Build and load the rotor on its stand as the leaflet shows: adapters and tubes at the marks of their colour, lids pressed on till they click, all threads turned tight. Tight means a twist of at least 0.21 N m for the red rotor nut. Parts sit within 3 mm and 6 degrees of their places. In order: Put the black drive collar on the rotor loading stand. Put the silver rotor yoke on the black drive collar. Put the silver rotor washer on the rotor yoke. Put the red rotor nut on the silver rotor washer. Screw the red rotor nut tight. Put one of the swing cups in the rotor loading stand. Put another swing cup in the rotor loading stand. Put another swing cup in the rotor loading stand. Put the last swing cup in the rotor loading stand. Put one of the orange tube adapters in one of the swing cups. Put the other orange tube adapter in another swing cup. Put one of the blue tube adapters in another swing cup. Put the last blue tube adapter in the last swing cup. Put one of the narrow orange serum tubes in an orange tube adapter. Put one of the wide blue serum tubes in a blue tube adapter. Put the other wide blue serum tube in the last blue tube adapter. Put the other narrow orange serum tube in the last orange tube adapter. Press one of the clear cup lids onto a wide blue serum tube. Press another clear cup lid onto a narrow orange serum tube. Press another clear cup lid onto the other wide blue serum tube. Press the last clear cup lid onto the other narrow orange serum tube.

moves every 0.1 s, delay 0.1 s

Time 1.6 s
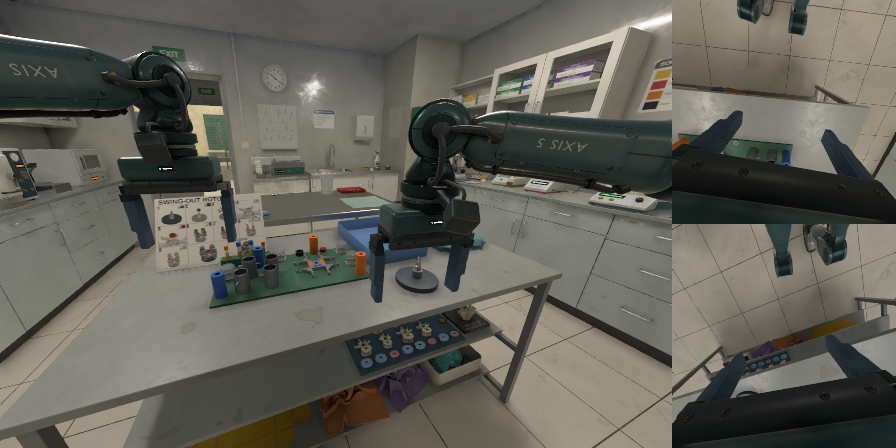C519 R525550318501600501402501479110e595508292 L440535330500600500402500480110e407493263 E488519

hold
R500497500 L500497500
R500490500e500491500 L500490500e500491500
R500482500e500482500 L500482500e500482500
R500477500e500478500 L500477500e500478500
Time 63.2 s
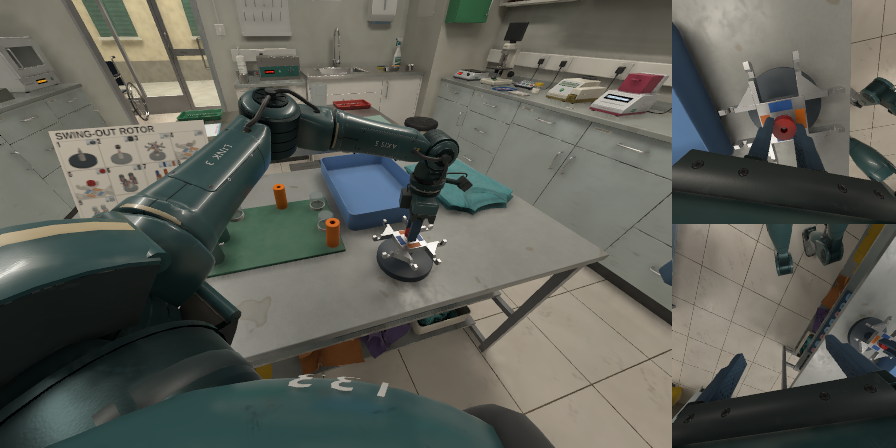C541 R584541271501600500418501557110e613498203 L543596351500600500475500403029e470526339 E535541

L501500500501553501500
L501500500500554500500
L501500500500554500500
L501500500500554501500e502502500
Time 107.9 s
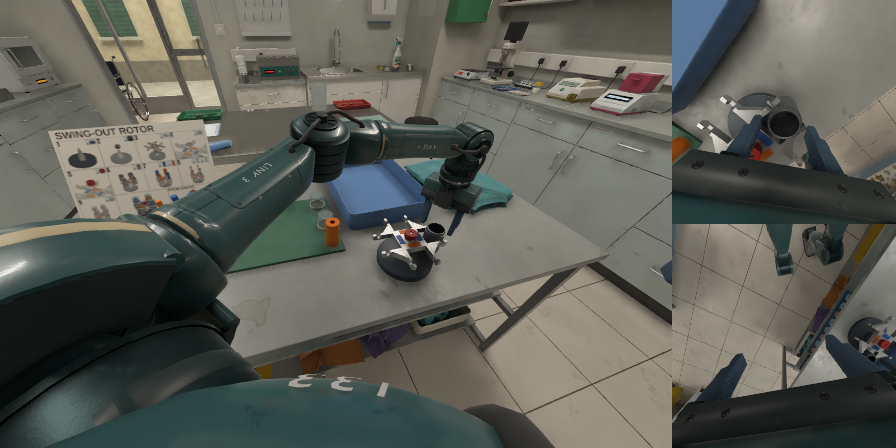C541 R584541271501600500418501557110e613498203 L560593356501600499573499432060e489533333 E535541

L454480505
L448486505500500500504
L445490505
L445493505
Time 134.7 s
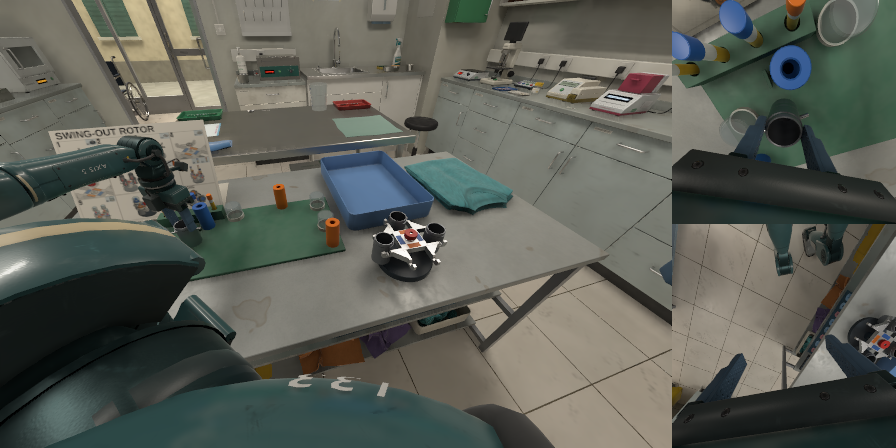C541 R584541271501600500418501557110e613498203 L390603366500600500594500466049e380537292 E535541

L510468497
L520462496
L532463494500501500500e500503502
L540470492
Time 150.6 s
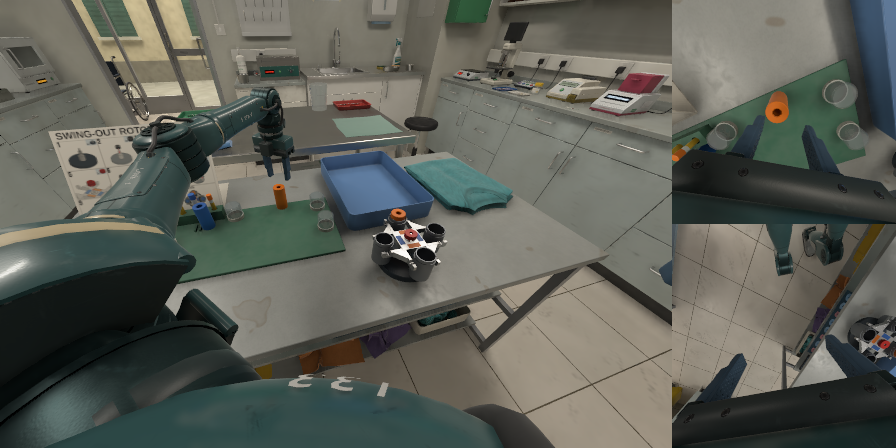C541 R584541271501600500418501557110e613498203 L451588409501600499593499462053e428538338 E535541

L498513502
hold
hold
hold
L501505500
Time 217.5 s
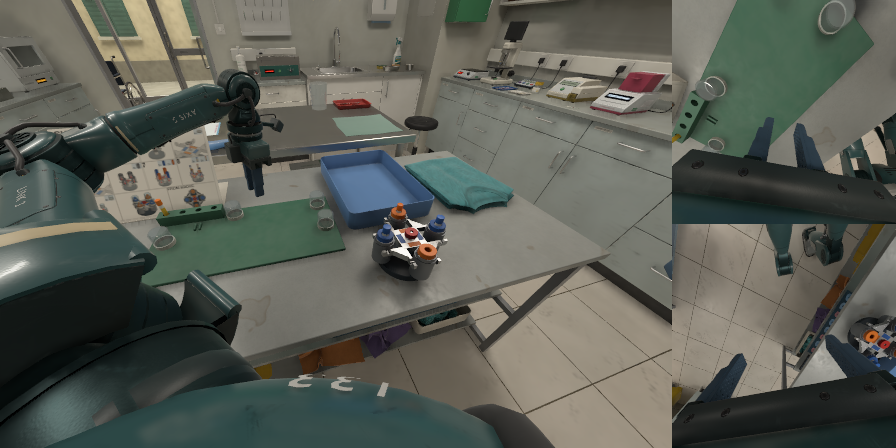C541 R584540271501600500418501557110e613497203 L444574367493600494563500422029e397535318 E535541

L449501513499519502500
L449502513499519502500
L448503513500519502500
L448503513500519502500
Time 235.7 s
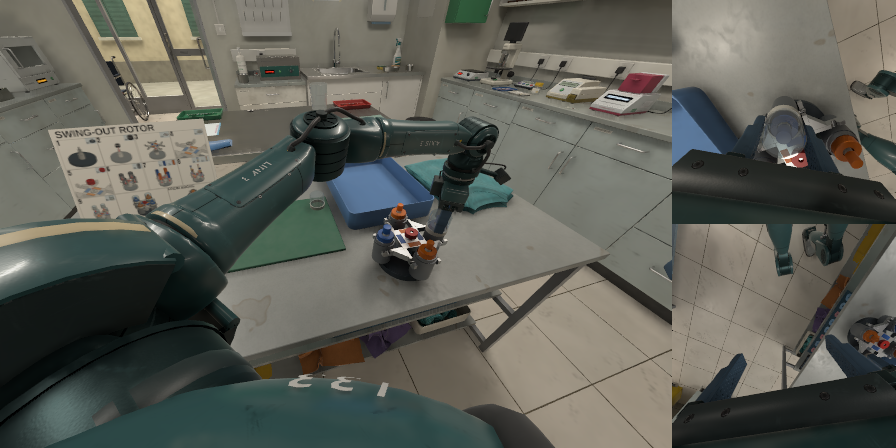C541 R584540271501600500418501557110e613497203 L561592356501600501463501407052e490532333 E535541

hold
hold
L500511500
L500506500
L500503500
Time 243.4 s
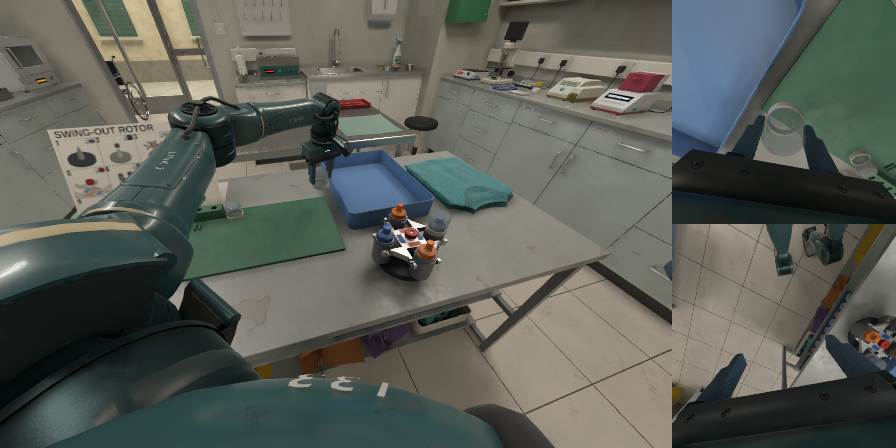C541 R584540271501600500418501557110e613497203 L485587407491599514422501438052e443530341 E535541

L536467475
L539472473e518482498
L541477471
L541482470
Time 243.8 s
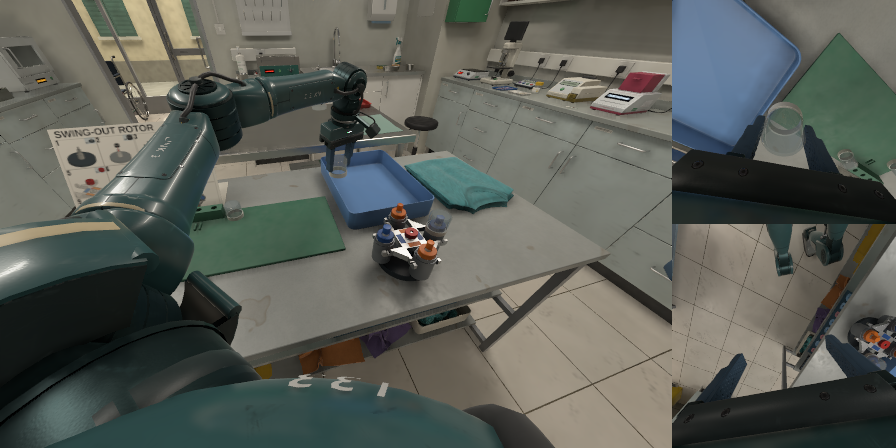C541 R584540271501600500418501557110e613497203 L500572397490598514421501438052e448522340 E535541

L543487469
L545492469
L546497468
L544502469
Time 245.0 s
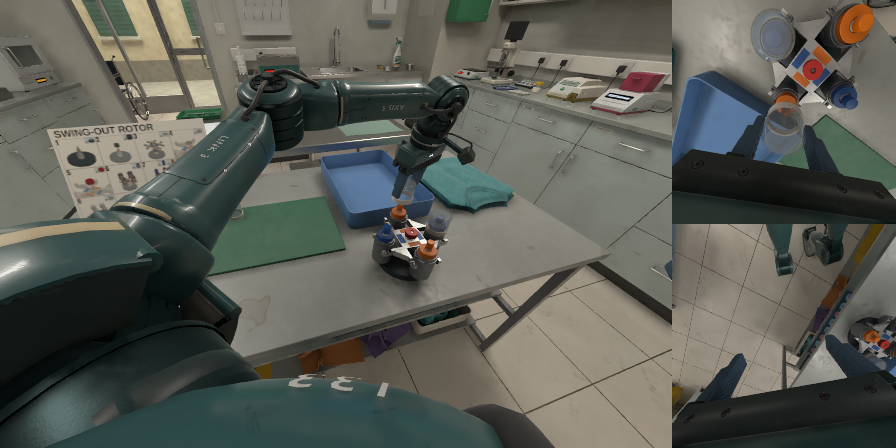C541 R584540271501600500418501557110e613497203 L539576369490599514422501438052e473522337 E535541

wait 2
L500509501
L500520501
L499527500
L499527500
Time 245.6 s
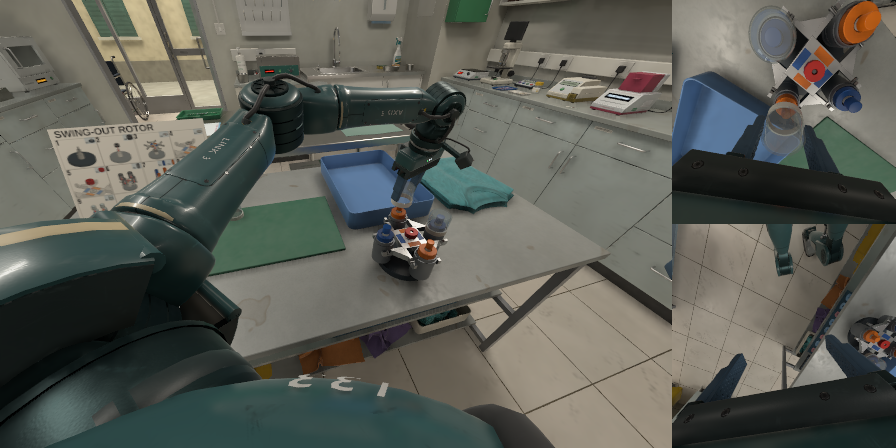C541 R584540271501600500418501557110e613497203 L539580369490599514422501438052e473524338 E535541

L500522500
L500517500e502505501
L500514500e501502500
L499513501
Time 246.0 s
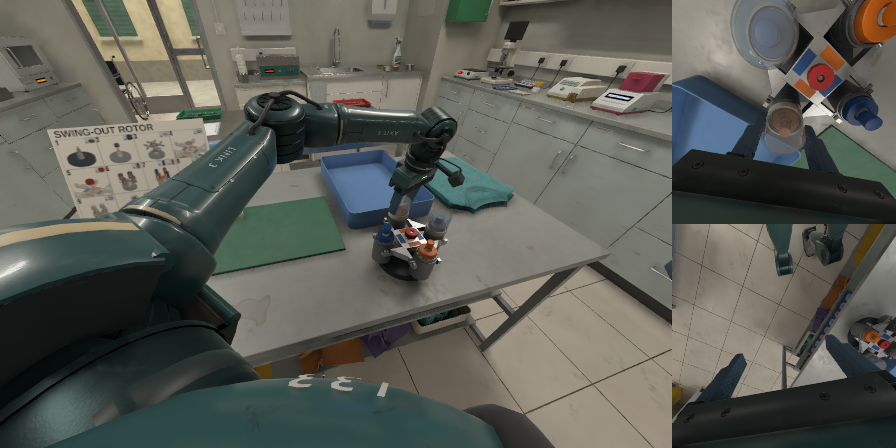C541 R584540271501600500418501557110e613497203 L539589369490599514422501438052e473528339 E535541

L498515504
L498519504
L498520504
hold
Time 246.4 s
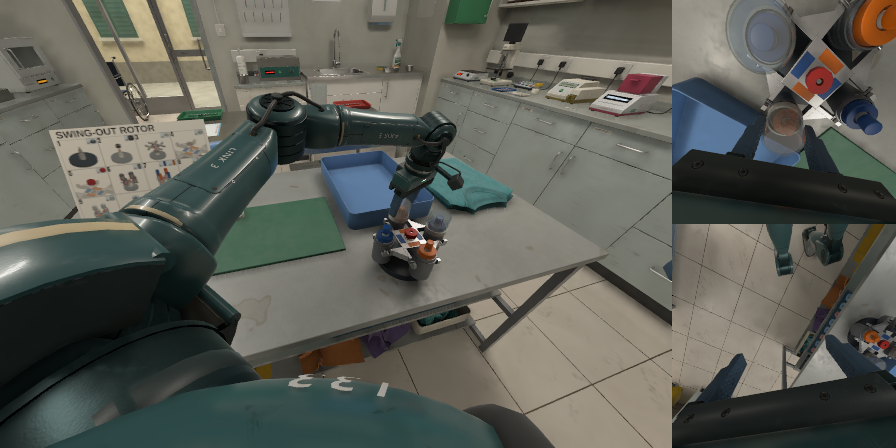C541 R584540271501600500418501557110e613498203 L539590369490599513421501438052e473528339 E535541

hold
L498511504
L498500503
L499483502
L499466501
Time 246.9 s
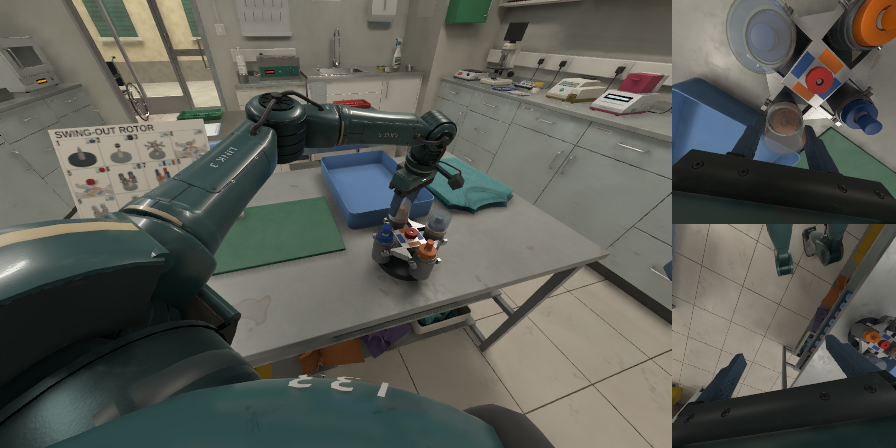C541 R584540271501600500418501557110e613497203 L539590368490599513421500438052e473527339 E535541

L501463498
L501473498
L500487499
L500495500
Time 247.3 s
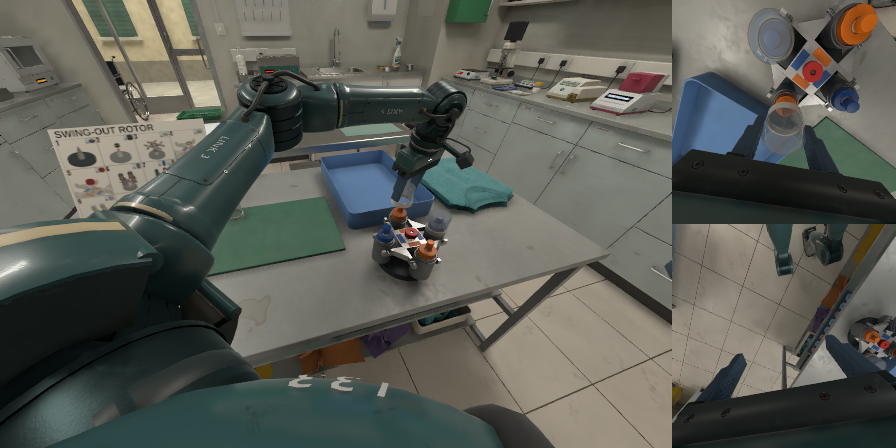C541 R584540271501600500418501557110e613497203 L539578369490599514422501438052e472522338 E535541

hold
hold
hold
hold
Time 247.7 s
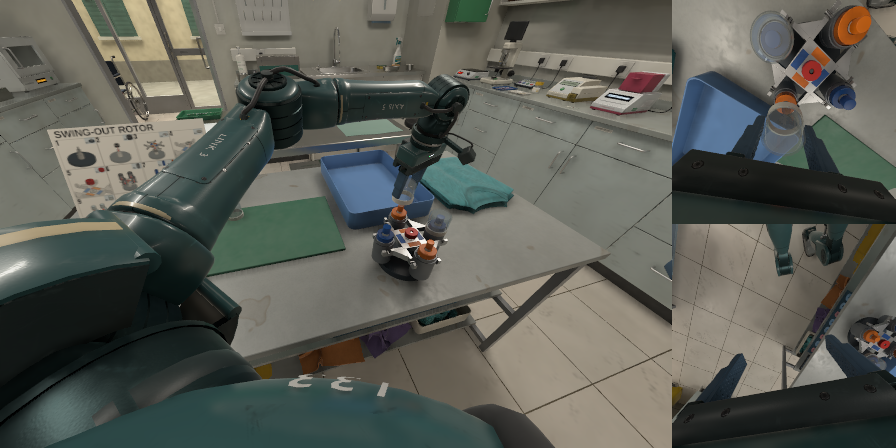C541 R584540271501600500418501557110e613497203 L539576368490599514422501438052e473521337 E535541

hold
hold
hold
hold
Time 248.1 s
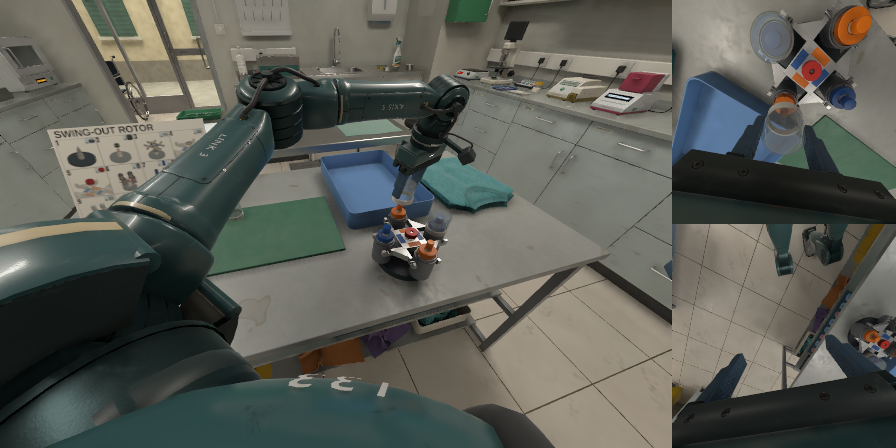C541 R584540271501600500418501557110e613497203 L539576368490599514422501438052e473521337 E535541

hold
hold
hold
hold
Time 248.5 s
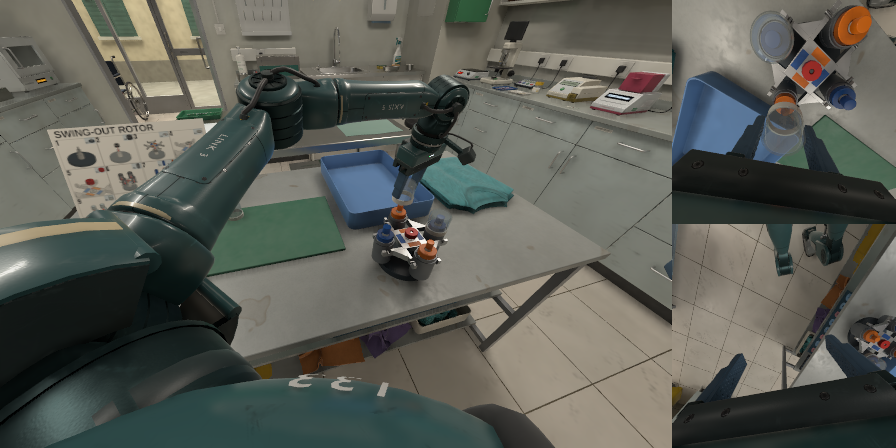C541 R584540271501600500418501557110e613497203 L539576368490599514422501438052e473521337 E535541

hold
hold
L500510501
L500520501500500501500
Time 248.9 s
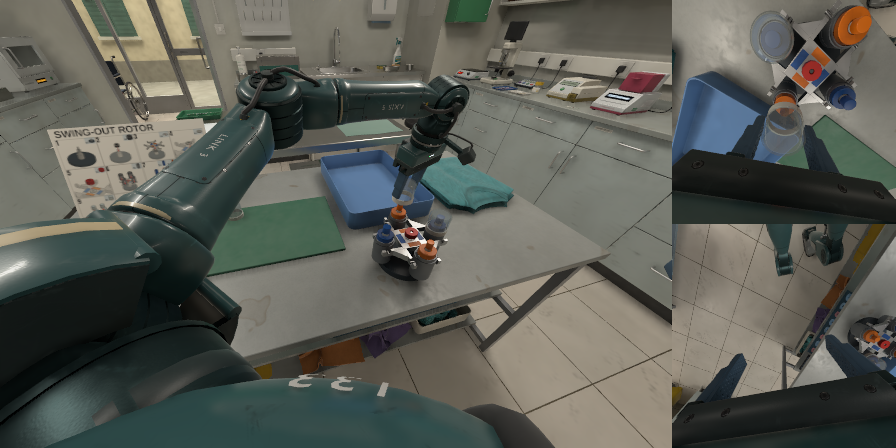C541 R584540271501600500418501557110e613497203 L539576368490599514422501438052e473521337 E535541

L499526501
L500526501501500500500
L500523501
L500518501
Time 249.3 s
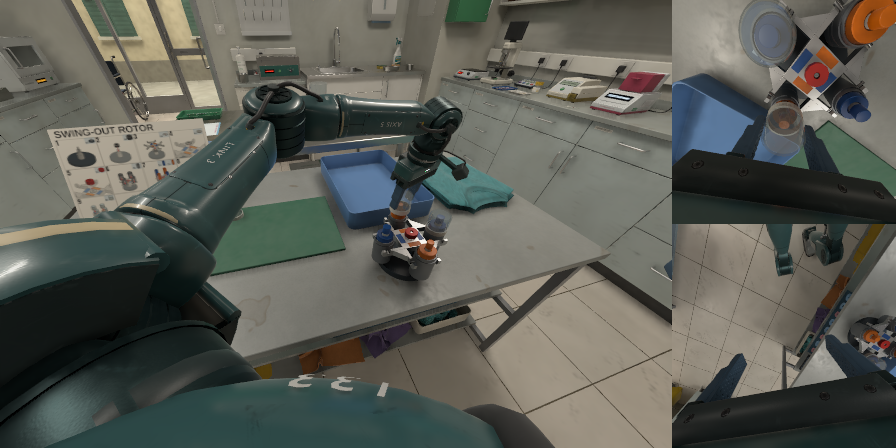C541 R584540271501600500418501557110e613497203 L539584369489598514422500438052e473526338 E535541

L500514500
L499511500
L499513501
L499516501
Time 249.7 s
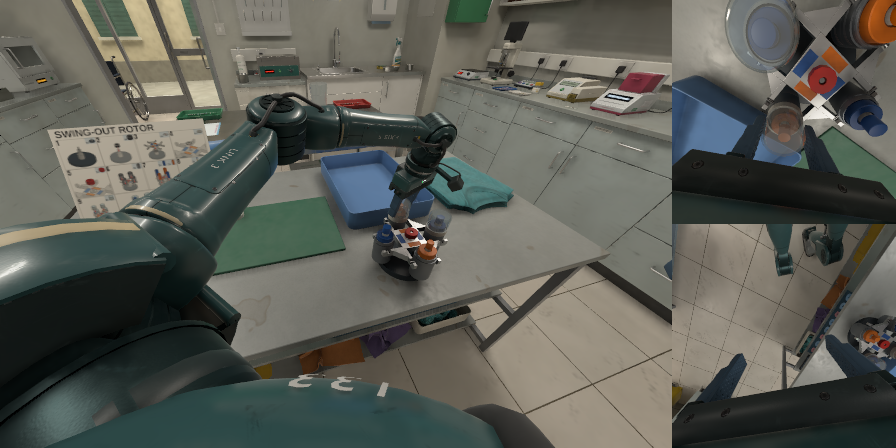C541 R584540271501600500418501557110e613497203 L539591369490598515422501438052e473528339 E535541

L499517501
hold
hold
L499511501
L499506501
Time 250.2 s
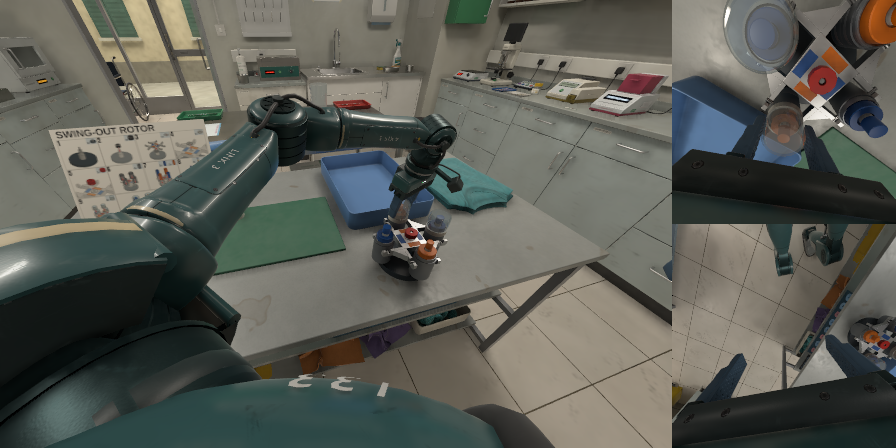C541 R584540271501600500418501557110e613498203 L539591370490598515422501438052e474529339 E535541

L499503501
L500500501
L500498500
L500496500
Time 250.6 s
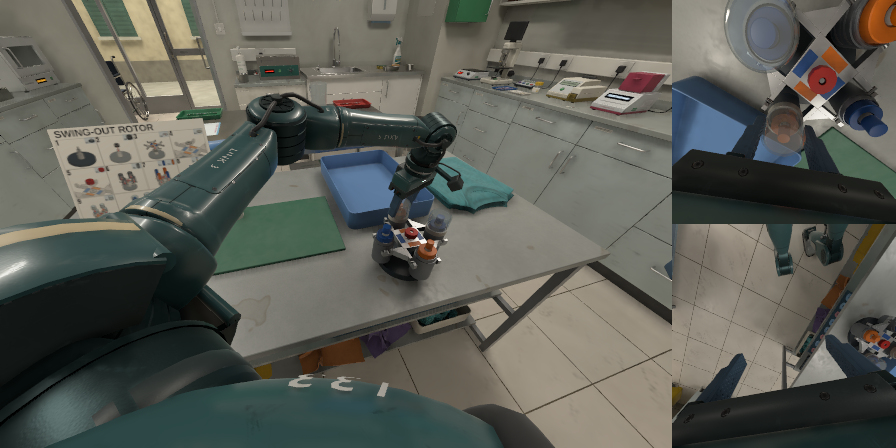C541 R584540271501600500418501557110e613497203 L539591369490598514422501438052e473528339 E535541

L500495500
hold
hold
hold
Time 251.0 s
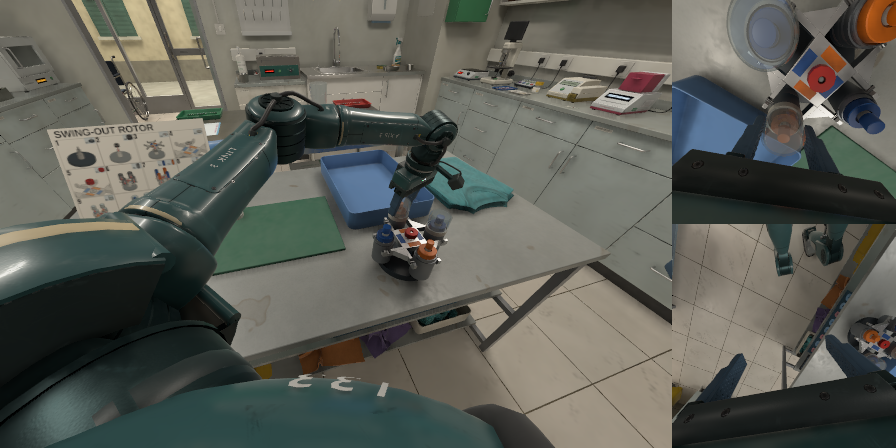C541 R584540271501600500418501557110e612497203 L539590369489598514422501438052e473528338 E535541

L500501500
L500503500500500500510
hold
hold
hold
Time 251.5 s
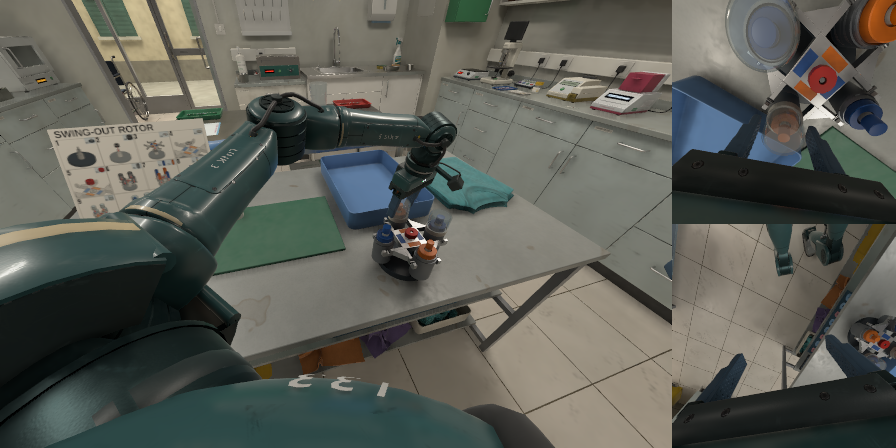C541 R584540271501600500418501557110e613497203 L539591369490598514422501438062e473528339 E535541

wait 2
L500490499
L499479500
L493469506500499500500
L485466514499498500500
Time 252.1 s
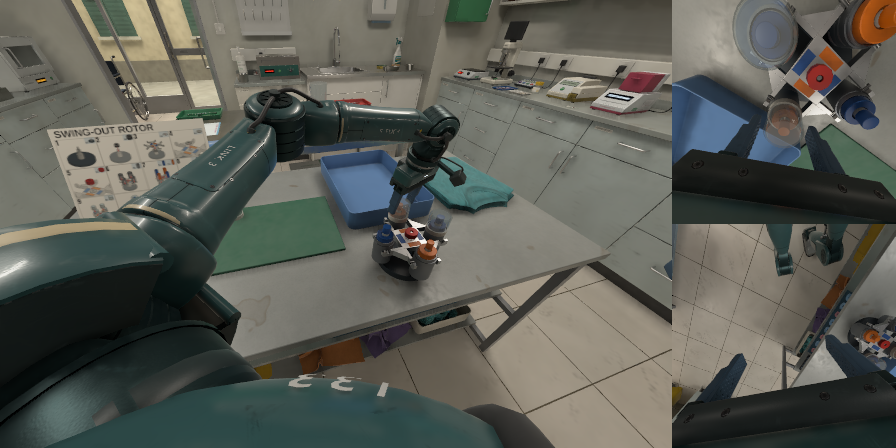C541 R584540271501600500418501557110e613497203 L539586369490598515421501438062e473526338 E535541

L474473524498498499500
L465484531498498499504
L459491534499497499500
L458494533499497499500
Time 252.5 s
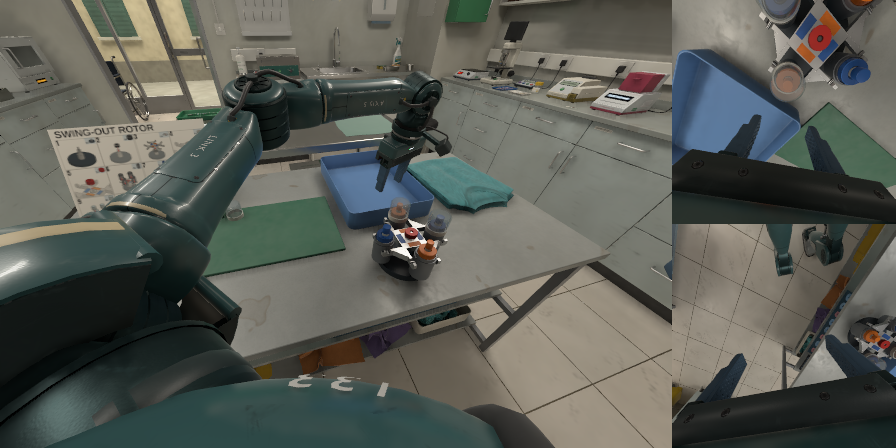C541 R584540271501600500418501557110e613497203 L528575378490599512423500436062e466522339 E535541

L457496531499497499500
L455497530499497499500e476500502
L453498528499497499500e474499500
L452499526498497499500
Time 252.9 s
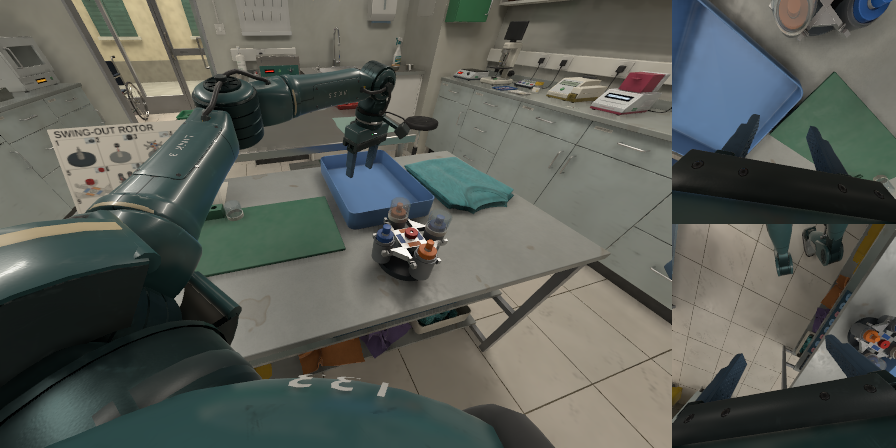C541 R584540271501600500418501557110e613497203 L512573390492599511426501433066e455523340 E535541

L450500522498498499500
L450501518499498499500
L449502515499497499500
L448503513499497499500
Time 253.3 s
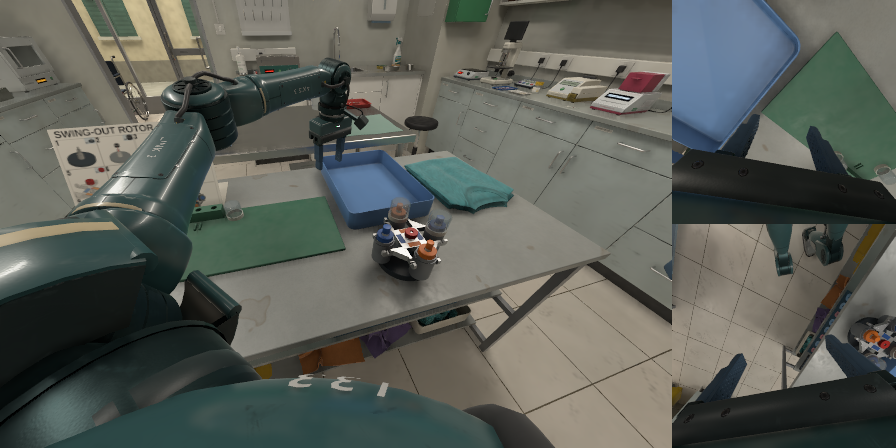C541 R584540271501600500418501557110e613497203 L491573401493599508428500430066e443524340 E535541

L447504509499497499500
L447505505499497499500
L446506502499497499500
L447508499498497499500
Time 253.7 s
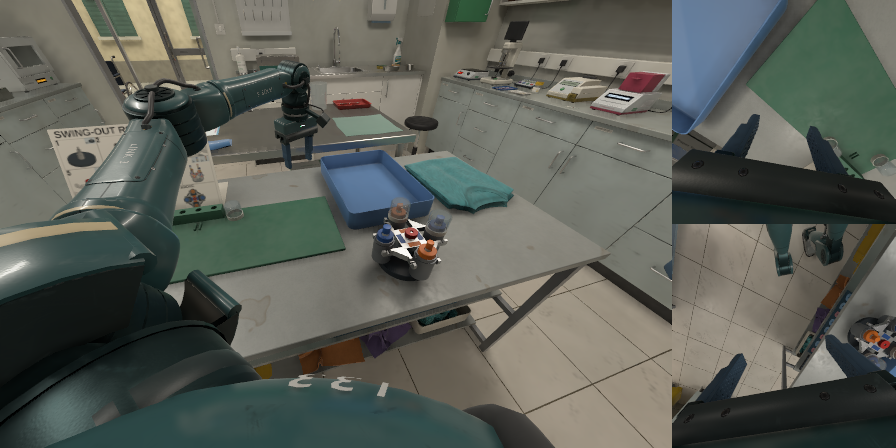C541 R584540271501600500418501557110e613497203 L465574406495600506432501427066e430526338 E535541

L447509496498497499500
L447511493499498499500
L448512490499498499500
L449514488499497498500
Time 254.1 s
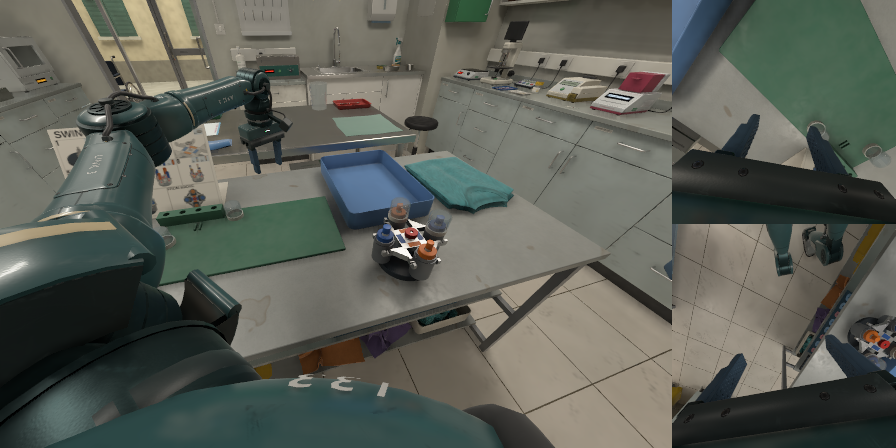C541 R584540271501600500418501557110e613497203 L442578404497600504435501424066e416529332 E535541

L452518487498497498500
L454522487498497499500
L459528488499497499500
L468533489499498499500
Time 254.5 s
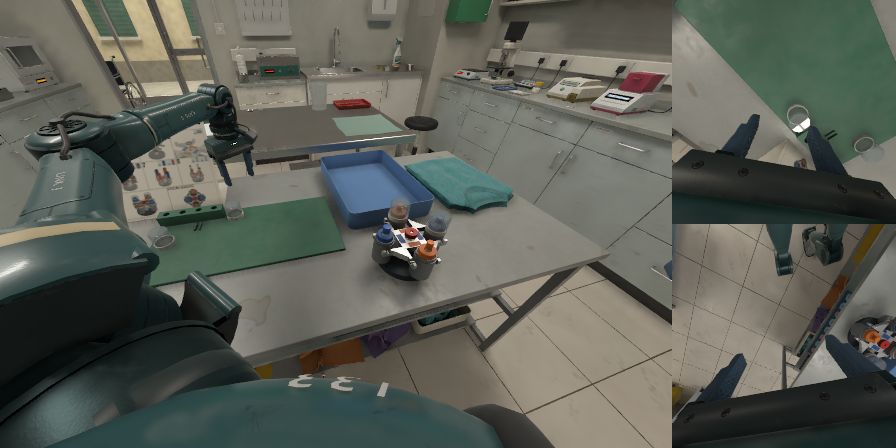C541 R584540271501600500418501557110e613497203 L421586399499600501438501421066e404534325 E535541

L481531493
L492525497500499500500
L498514499
hold
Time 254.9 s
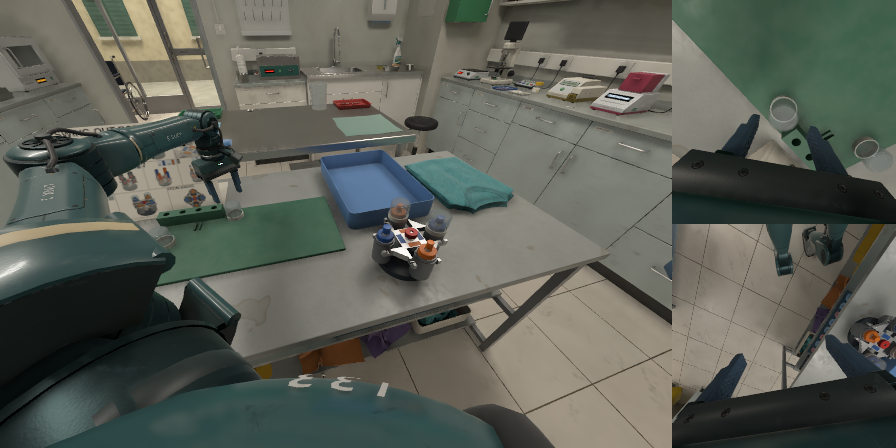C541 R584540271501600500418501557110e613497203 L412599395500600501440501420066e399537321 E535541

hold
hold
hold
L500508502
L500516503
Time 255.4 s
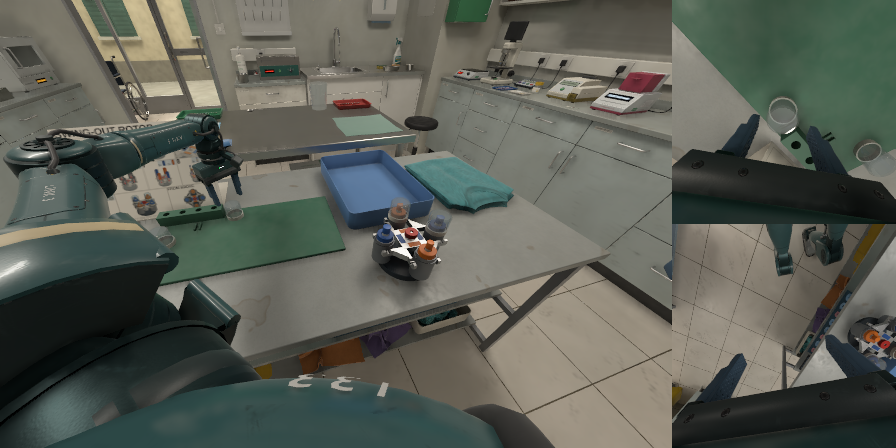C541 R584540271501600500418501557110e613497203 L412600395500600501440501420066e399538321 E535541

L500521502
L500521500500500499500
L500519499
L500515500e503500504
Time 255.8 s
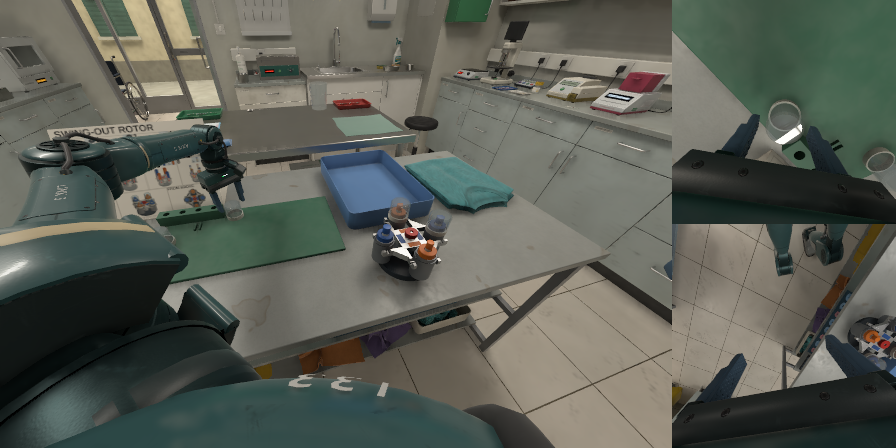C541 R584540271501600500418501557110e613497203 L412608396501600501440501420066e401539322 E535541

L500510500
L501505500
L500502500
hold
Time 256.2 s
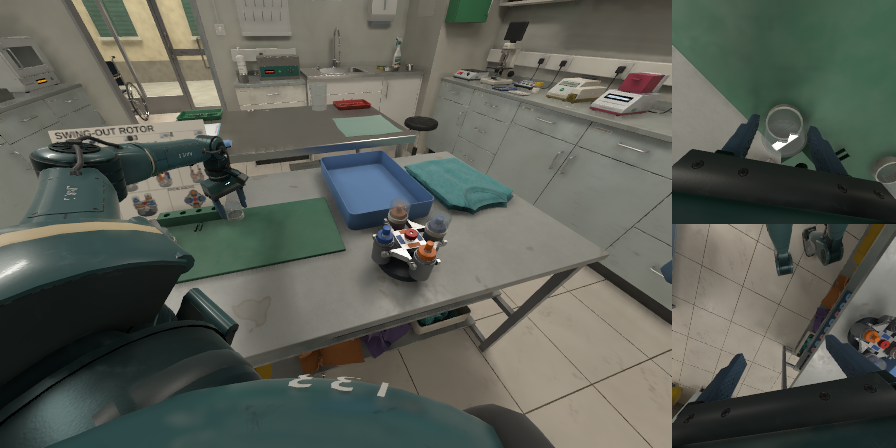C541 R584541271501600500418501557110e613498203 L412613396501600501440501420066e402540323 E535541

hold
L500500500500500500460
L500500500500500500460
L500500500500500500460
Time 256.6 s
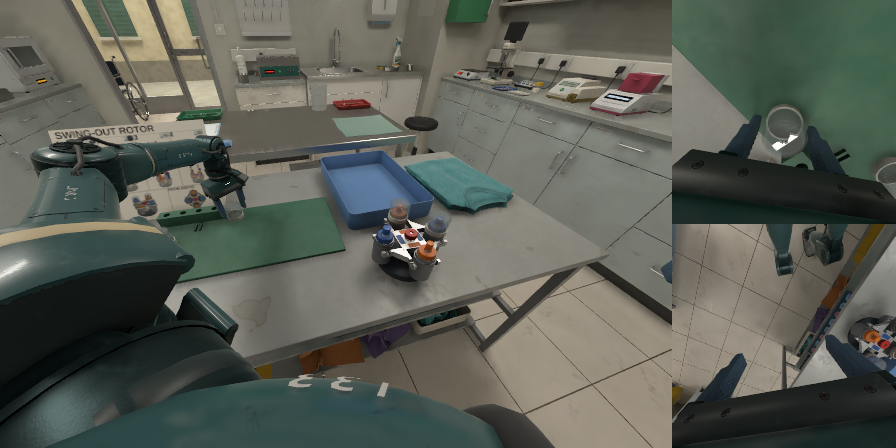C541 R584541271501600500418501557110e613498203 L412613396501600501440501420057e402540323 E535541

L500500500500500500460
L500500500500500500490
L500500500500500500490
L500500500500500500490
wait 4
L501490500
L502478499
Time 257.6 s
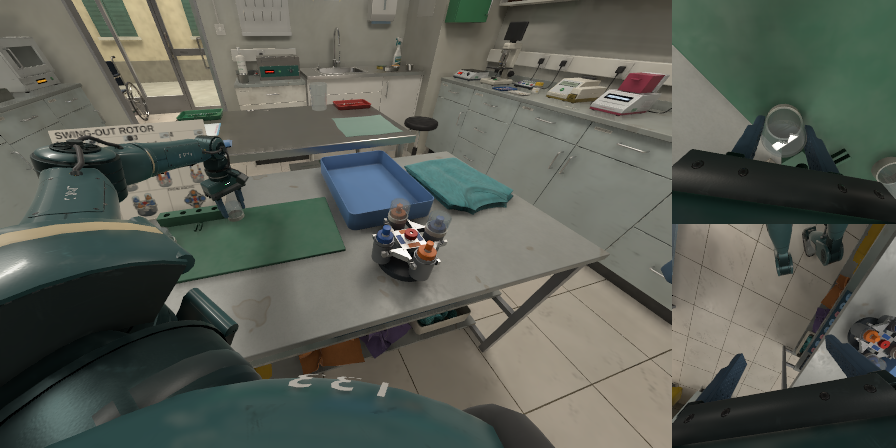C541 R584541271501600500418501557110e613498203 L412613396501600501440501420052e402540323 E535541

L506465497
L511457495
L520454492
L529457488
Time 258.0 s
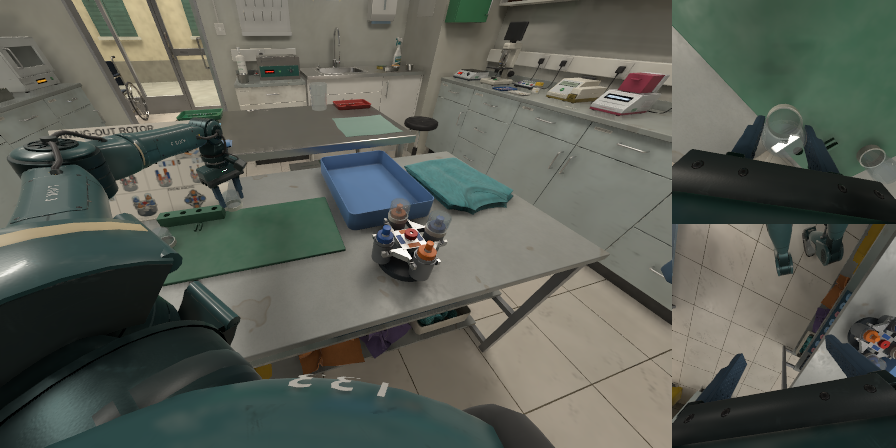C541 R584541271501600500418501557110e613498203 L414600395501600501440502420052e399538321 E535541

L536463485
L540468483
L544473481499500500500
L546477481
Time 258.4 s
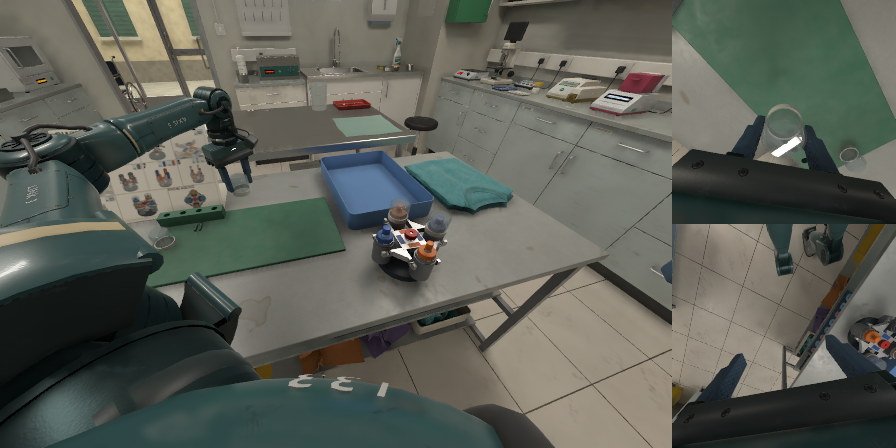C541 R584541271501600500418501557110e613498203 L429583389501600501440501420052e398536320 E535541

Re499500500 L548480480e509491507
L548483480e511489508
L547485479
L549488479
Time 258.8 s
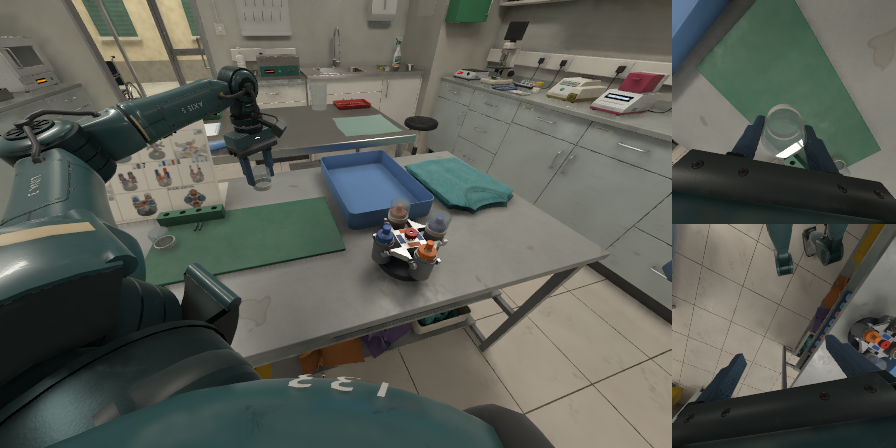C541 R584540271501600500418501557110e612497203 L446574381500600501440501420052e401532323 E535541

L549490479
L550491479
L550493478
L550495478e526487513
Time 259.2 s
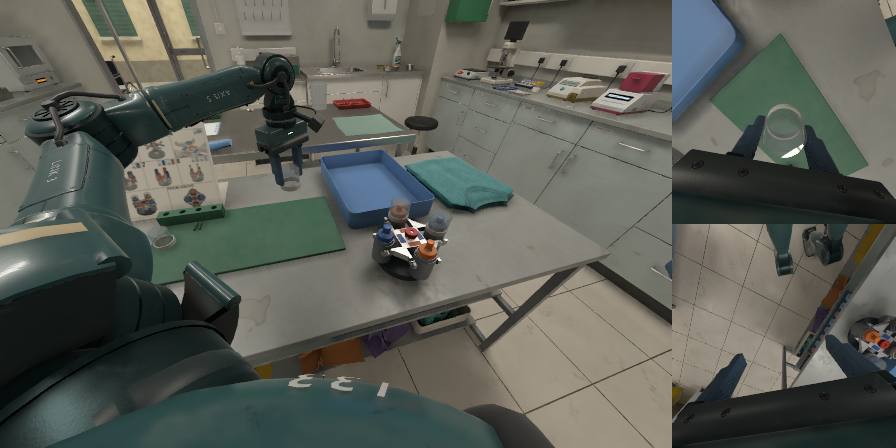C541 R584540271501600500418501557110e612497203 L467569372500600500440500420052e410527328 E535541

L550496478
L550497479
L550500479
L551501478
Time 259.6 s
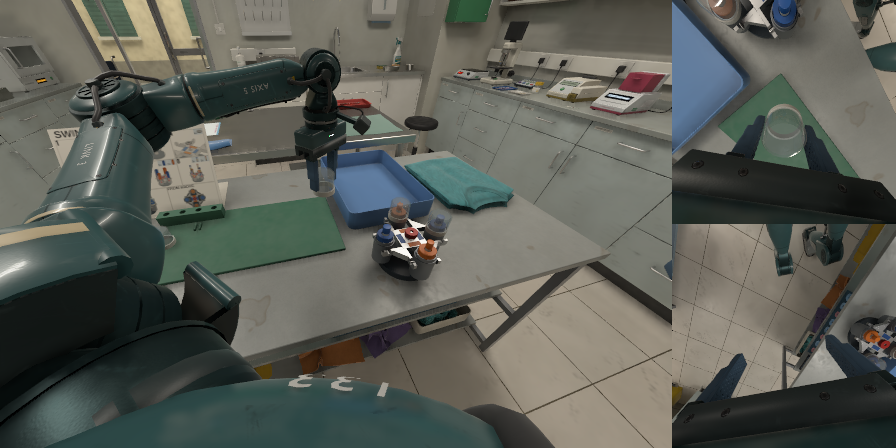C541 R584540271501600500418501557110e612497203 L492567362500600500440500420052e422522334 E535541

L550503478e539491509
L549505479e540492507
L548510480e540495505
L542515482
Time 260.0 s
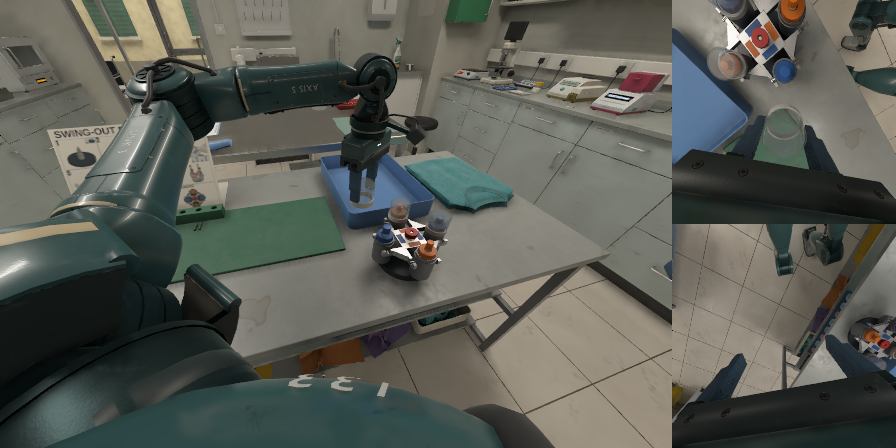C541 R584540271501600500418501557110e612497203 L513568352500600500440500420052e440519338 E535541

L528519488
L512519495
L502513499
L500505500
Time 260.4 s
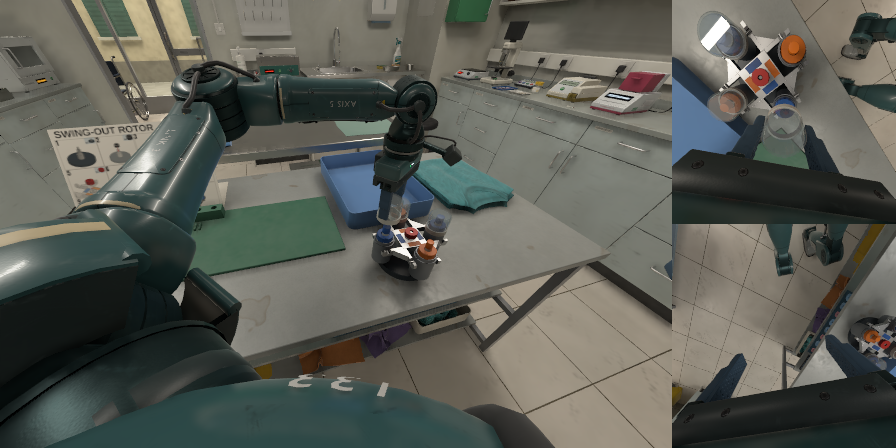C541 R584540271501600500418501557110e612497203 L526575347500600500440500420052e451520340 E535541

L500500500
hold
L500501500
L500509500
L499519500
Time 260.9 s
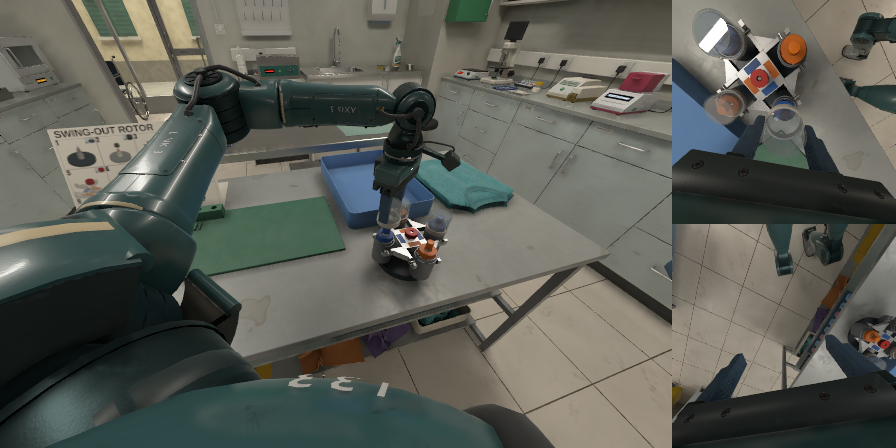C541 R584540271501600500418501557110e612497203 L526577347501600500440500420052e451521340 E535541

L499525500501500500500
L500525500
L500522499
L500517500
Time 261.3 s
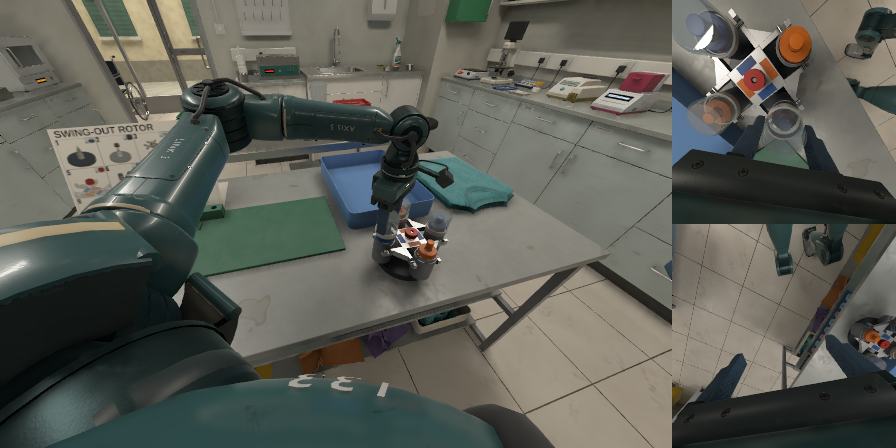C541 R584540271501600500418501557110e612497203 L526586347500600501440501420052e451525341 E535541

L500513500
L500511500
L500512500
L500516500
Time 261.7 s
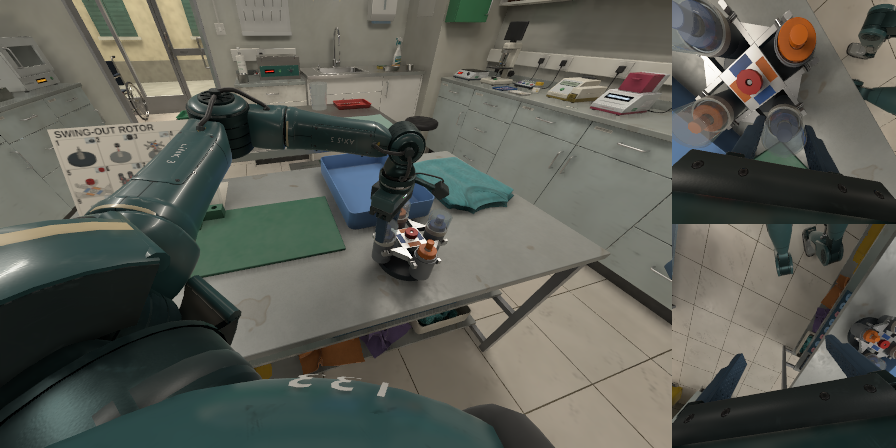C541 R584540271501600500418501557110e613497203 L526591347501600501440501420052e451527341 E535541

L499516500
hold
hold
L500511500
L500506500
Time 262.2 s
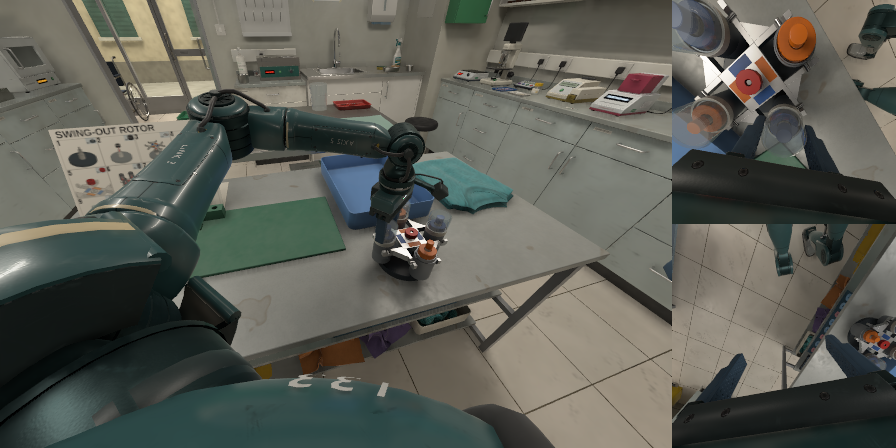C541 R584540271501600500418501557110e613497203 L526591347501600501440501420052e451528342 E535541

L500503500
L500500500
L500497500
L500496500
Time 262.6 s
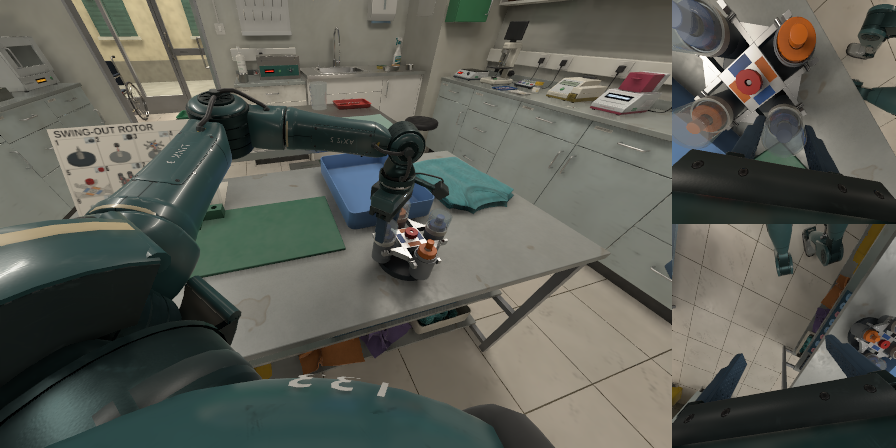C541 R584540271501600500418501557110e612497203 L526591347500600500440501420052e451527341 E535541

L500495500
L500497500
hold
hold
L500501500
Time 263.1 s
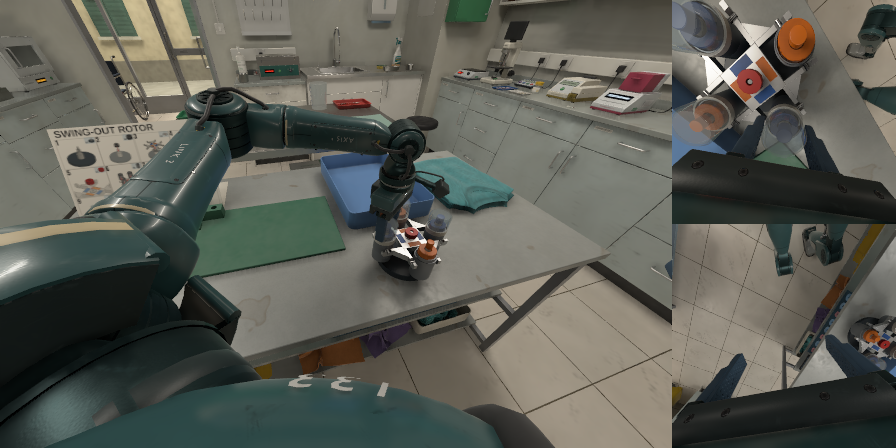C541 R584540271501600500418501557110e612497202 L526590347501600501440501420052e451527341 E535541

L500503500500500500510
hold
hold
hold
